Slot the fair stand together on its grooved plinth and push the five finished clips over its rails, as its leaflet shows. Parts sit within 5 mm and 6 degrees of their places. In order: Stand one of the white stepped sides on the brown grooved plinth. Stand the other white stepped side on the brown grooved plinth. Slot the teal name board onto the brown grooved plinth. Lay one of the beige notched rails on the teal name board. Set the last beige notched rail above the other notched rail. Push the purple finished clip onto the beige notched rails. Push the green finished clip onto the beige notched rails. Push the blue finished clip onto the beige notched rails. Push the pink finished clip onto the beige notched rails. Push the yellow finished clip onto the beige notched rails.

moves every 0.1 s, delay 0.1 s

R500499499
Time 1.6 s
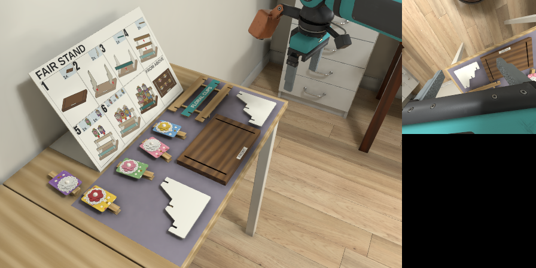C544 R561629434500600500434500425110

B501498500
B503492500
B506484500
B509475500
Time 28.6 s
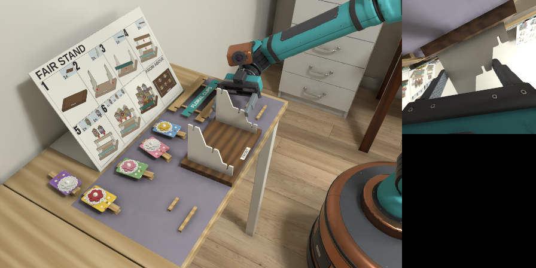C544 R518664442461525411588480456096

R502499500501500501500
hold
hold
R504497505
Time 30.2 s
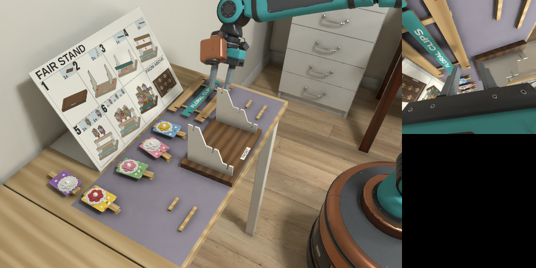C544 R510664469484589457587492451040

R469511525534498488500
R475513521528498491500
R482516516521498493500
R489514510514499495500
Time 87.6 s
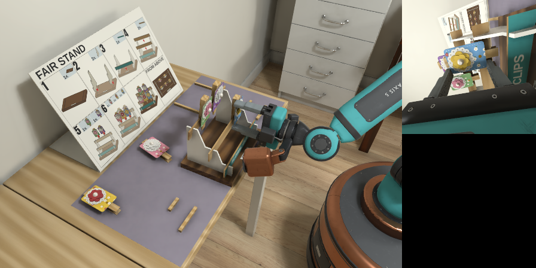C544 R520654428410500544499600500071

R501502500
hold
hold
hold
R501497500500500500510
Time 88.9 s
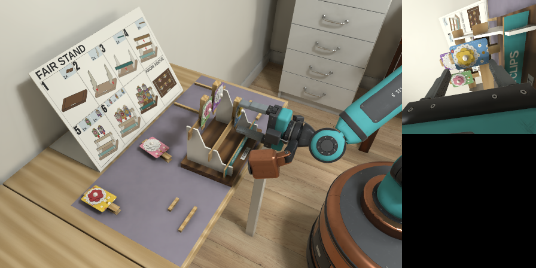C544 R524653426410500544500600500080

R501482473498513495500
R484478467497518491500
R469477462494524487500
R456478460490527480500
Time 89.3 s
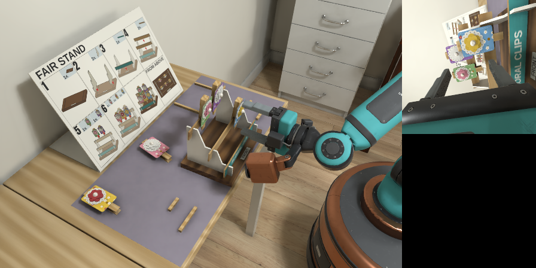C544 R524648418418506556506600498080

R448483460486529475500
R444490465482526470500
R443498471479523468503
R443506480476518466500
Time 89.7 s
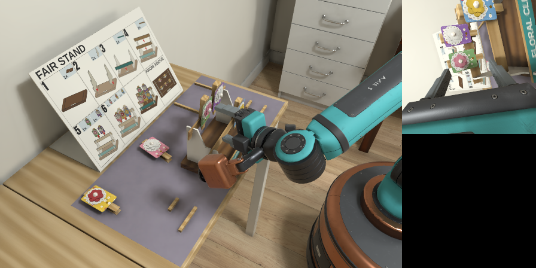C544 R508643407442533575527594480080

R444513488473514466500
R445520497470509467500
R447524505467505468500
R450529515464501471500
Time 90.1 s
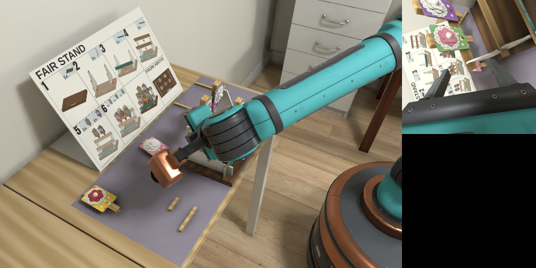C544 R493646403468564570549574455083

R452531524462498474500
R457532536461494479500
R462532544461492483500
R471531546465491489500
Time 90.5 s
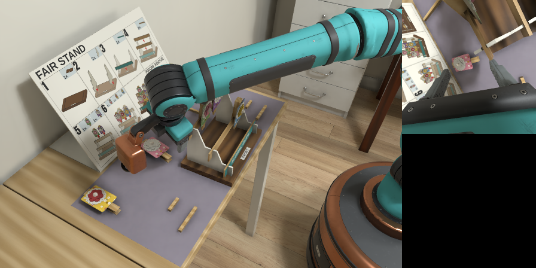C544 R477657410494593536568531433083

R480529541471491493500
R488527530478493497500
R494523520484494499500
R497517511
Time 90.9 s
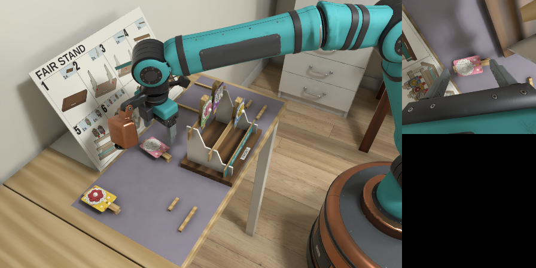C544 R470666421500600506575504435083

hold
hold
hold
hold
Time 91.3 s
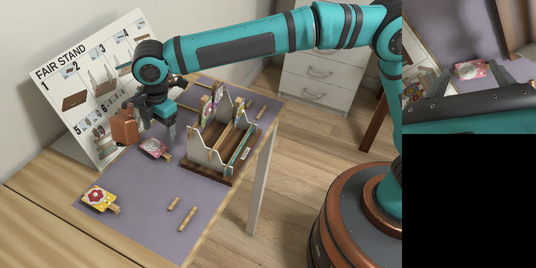C544 R469670423500600500577500436083

R502505500
R502511500
R502516500
R502517500
R502515500
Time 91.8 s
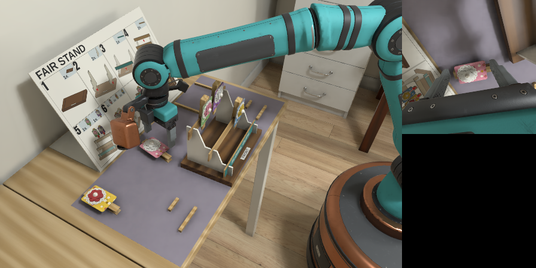C544 R469673423500600500577500436083

R502512500
R501507500
R501504500
hold
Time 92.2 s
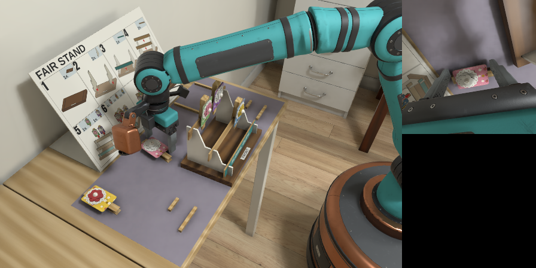C544 R469677423500600500577500436083

hold
hold
R501498500499500501460
R501498500499500501460
